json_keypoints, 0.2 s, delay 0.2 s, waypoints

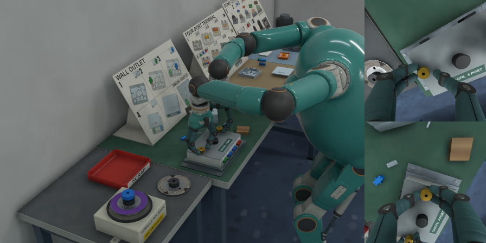R 424 212 69, 1 0 -100, -100 -5 -1, 17, tips 0 -18 145, 12 16 146, -12 17 147. L 466 355 70, 0 1 -100, -75 -66 0, 30, tips 0 24 146, 12 -23 147, -12 -23 147. Base. Camera 231 1688 955, 19 -85 -50, -98 -19 -5
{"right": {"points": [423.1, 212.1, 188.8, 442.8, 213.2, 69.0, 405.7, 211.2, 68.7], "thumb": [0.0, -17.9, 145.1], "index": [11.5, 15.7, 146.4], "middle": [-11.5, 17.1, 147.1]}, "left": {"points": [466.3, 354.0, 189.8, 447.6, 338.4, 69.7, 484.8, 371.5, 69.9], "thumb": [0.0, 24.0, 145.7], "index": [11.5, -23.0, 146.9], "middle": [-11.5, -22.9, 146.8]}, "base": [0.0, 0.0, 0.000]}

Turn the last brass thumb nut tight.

{"right": {"points": [423.0, 210.2, 189.0, 432.1, 202.6, 69.0, 416.2, 218.7, 69.0], "thumb": [0.0, -8.9, 142.1], "index": [11.5, 8.7, 144.4], "middle": [-11.5, 9.2, 144.2]}, "left": {"points": [467.7, 353.6, 190.2, 468.1, 329.0, 70.2, 467.9, 378.9, 70.3], "thumb": [0.0, 24.4, 145.6], "index": [11.5, -23.1, 146.8], "middle": [-11.5, -23.6, 146.8]}, "base": [0.0, -0.6, 0.001]}
